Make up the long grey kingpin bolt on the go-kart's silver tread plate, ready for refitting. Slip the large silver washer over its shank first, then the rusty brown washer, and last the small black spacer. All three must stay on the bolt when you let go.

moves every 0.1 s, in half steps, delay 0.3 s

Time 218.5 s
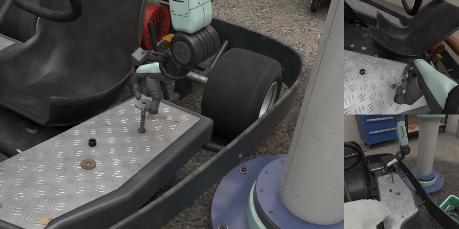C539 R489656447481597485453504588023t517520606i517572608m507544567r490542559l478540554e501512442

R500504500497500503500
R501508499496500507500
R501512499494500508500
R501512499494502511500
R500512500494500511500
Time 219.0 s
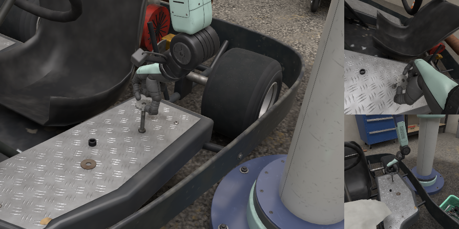C539 R489656447480597484453505588023t517520606i517572608m507544567r490542559l478540554e502513443

R500514500494500511500
R500522497
R500534497497502506500
R497548494
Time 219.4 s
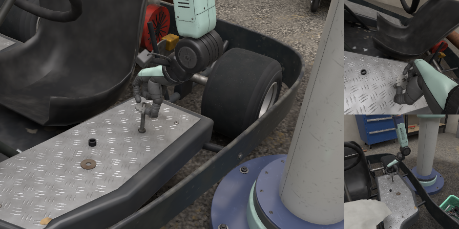C539 R489658447474595481453505588023t517520606i517572608m507544567r490542559l478540554e504517446

R497558494
R497556494499500501500
R499550496
R499538496
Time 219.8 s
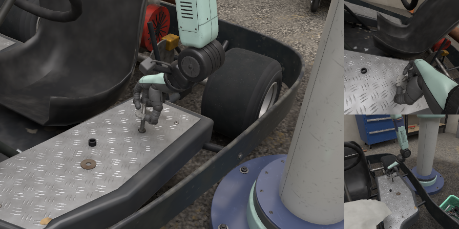C539 R489665446471594480453505588023t517520606i517572608m507544567r490542559l478540554e506523445

R500530497
hold
hold
hold
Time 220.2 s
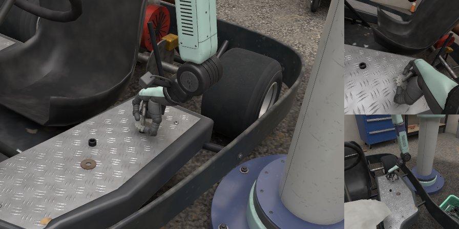C539 R489672445471594479453505588023t517520606i517572608m507544567r490542559l478540554e509530444

hold
Ri500499499
Rt500499500i500499500
Rt500498500i500502500
Rt498496500i499505500
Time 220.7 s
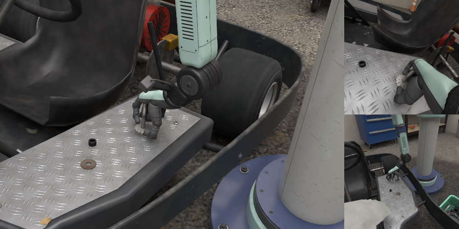C539 R489673445471594480453505588023t517521606i517572608m507544567r490542559l478540554e509531443

Rt499496501
hold
Ri500501500
hold
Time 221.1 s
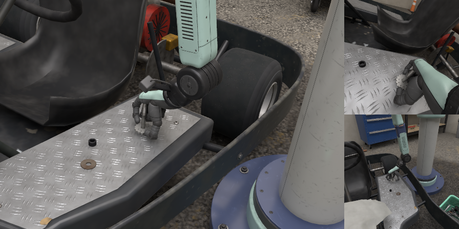C539 R489673445471594480453505588028t516517607i516577608m507544567r490542559l478540554e509531443

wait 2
R499490501
R500470503
R501442507
R506416509
R504396510e472404528
R504388507
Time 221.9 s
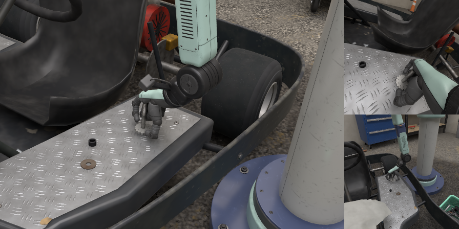C539 R489669445471594480453505588030t516516607i516577608m507544567r490542559l478540554e508528444

R490398487
R466422455500500497500m500500503r500500502l500500502
R444450421500500494500m500499505r500498503l501499504
R430470401m500500505r500498504
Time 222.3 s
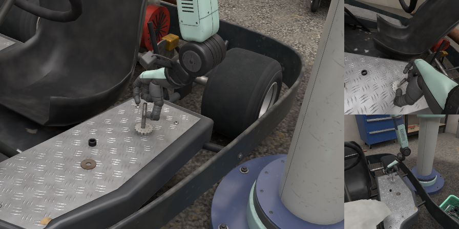C539 R489653447471594480453505588030t516516607i516577608m507544567r490542559l478540554e503512448

R426492391500500494500m500500504r500498503l501499503
R424514392500500494500r500500502l500500502
R428540396r500500502e492534418
R435562404l500500501e502560425
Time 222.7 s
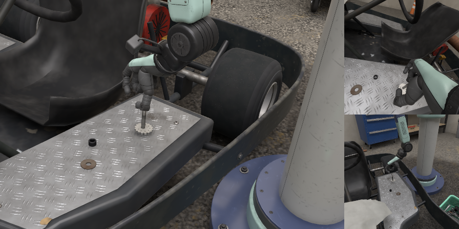C539 R481646436473594480454506588030t516516607i516577608m507544572r490540563l479539558e498505438

R444572418500500497500e510572434
R454570431m500500501e514572443
R463558446
R475542460
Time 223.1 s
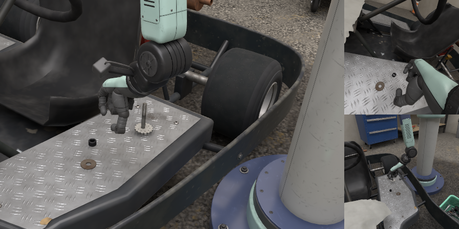C539 R470653419475595480454507588030t516516607i516577608m507544574r490540565l479539559e498512425

R483528474
hold
hold
hold
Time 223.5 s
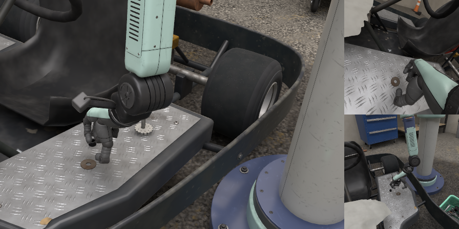C539 R464662411476595480454507588030t516516607i516577608m507544575r490540566l479539560e500520419

hold
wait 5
R494514506
R491526511t500502500i500497499m500500498r500501499l500500499
R490536513t499500500i500499500m499500500r500500501l501500500
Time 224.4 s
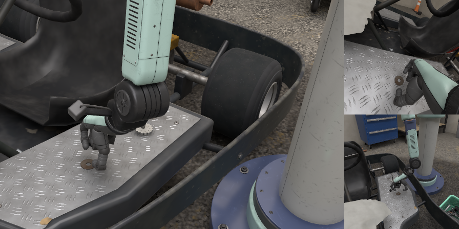C539 R464663410476595480454507588030t516516607i516577608m507544575r490540566l479539560e500521419

R493534510t500502500i500498500m500500499r500501500l500500499
R496532504t500499500i500501500m500500501r500500501l500500501
R497526500t500501500i500498500m500500499r500500499l500500499
R499518499t500500499i500501500m500500501r500500501l500500501
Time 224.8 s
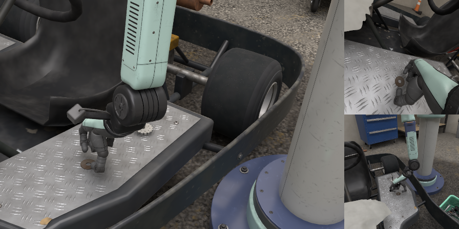C539 R462668411476595480454507588028t516517607i516576607m506544574r490540566l479539559e502525419

hold
hold
hold
Rt501505500i500495500
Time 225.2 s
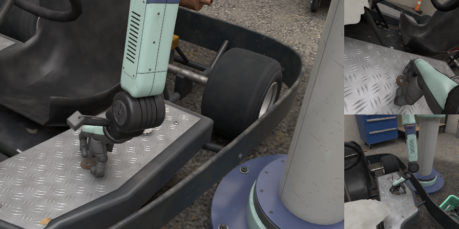C539 R462670411476595480454507588028t516517606i516576607m506544575r490540566l478539560e503528418

hold
hold
R500504500t500503500i500496500
Ri500496500
Ri500496501
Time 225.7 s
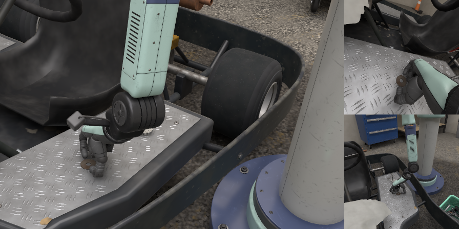C539 R462670411476595480454507588022t517521606i517572607m506544575r490540567l478539560e503528418

Rt499497501i500496501
Ri500496501
Ri501495500
Ri501495500
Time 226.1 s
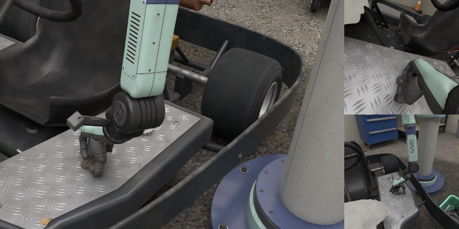C539 R462670411476595480454507588019t517522606i517567607m506544575r490540567l478539560e503528418

Rt500501500i500499500r500500499
Rt500504500i500498499m500500497r500500497l501500498
Rt500505499l501500497
Rm500500497r500500497
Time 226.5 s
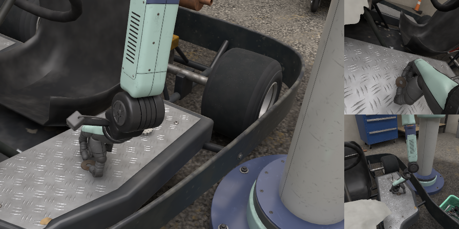C539 R462670412476595480454507588019t516519606i518564608m506544575r490540566l478539560e503528418

Rm500500497r500500497l501500497
Rt500502499m500500497r500500497
hold
Rm500500497r500500497l500500498
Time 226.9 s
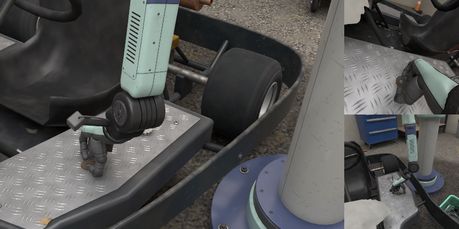C539 R462670411476595480454507588018t517522606i517566608m506544571r490540562l479539557e503528418

hold
R500500500m500500497r499501498l500501498
R500492500
R501486501
R503478503m500501499r500501499l500501499
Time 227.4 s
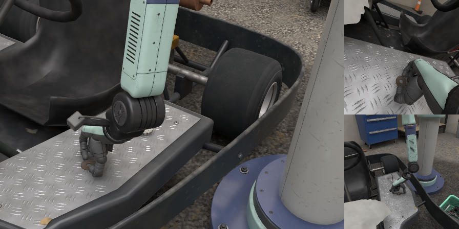C539 R462670411476595480454507588018t517522606i517566608m506544567r491540559l479539554e503528418

R506474511t499500499m500501500r500501500l500501500
R514470523m500500502r500501501l500500501
R525462543r500500502
R542450562i501497499
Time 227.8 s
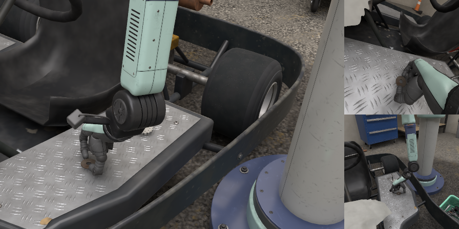C539 R462668412476595480454507588018t517522607i517566608m506545565r490541558l479541553e502525419

R555438581
R560432592t500502500i500497499m500500501l501500501e487428578
R565434599t501502500e494432585
R566442601t501502500i500499500e501442586
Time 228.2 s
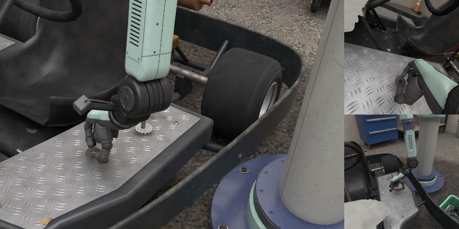C539 R466662418476595480454507588018t516521606i518564608m506544567r490541560l478540554e499517425

R569460604t501505501i500496501m500500507r500499506l500499505e510460583
R570480602e517480582
R567496599t500505500i500495500m500500505e522498576
R555506578t500505500i501495500e522508562
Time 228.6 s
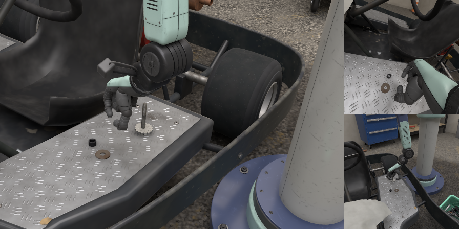C539 R476652434476595480454507588014t517524606i518562607m506544568r490541560l479540555e499508438

R534506548t500505500i500495500
Rt500504500i500495500
R504502507t500504499i500496499
Rt500504499
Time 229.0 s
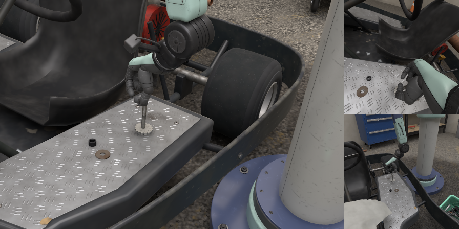C539 R486651448476595480454507588004t517530607i519556608m506544574r490540566l479539559e502508449

Rt500504500i500498500
Rt500504500i500499500
Rt500504500
Rt500505500
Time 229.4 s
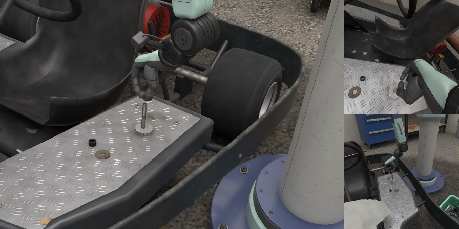C539 R488651450476595480454507588000t517536606i519552608m506544574r490540566l479539559e503508449

Rt500505500
Rt501501499i501498499
R499498496t501501498i501497498m500500499r500500499l500500499
R493490487500506500500t500494500i499504500
R483482472499512499500t498485501i498517500r499500500l501500500
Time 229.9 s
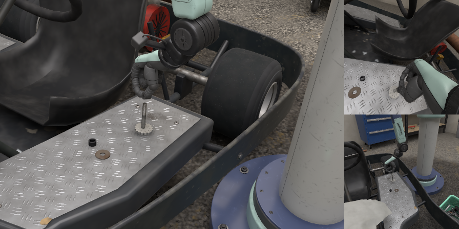C539 R487651450476595480454507588000t517540607i519552608m506544574r490540566l479539559e503508449

R468478445499524499500t498481500i497524500m500500501r500500501l500500501
R454484419499534496500t498484500l500500501
R442500399499538496500t499490501
R440522394497538494500t500496500
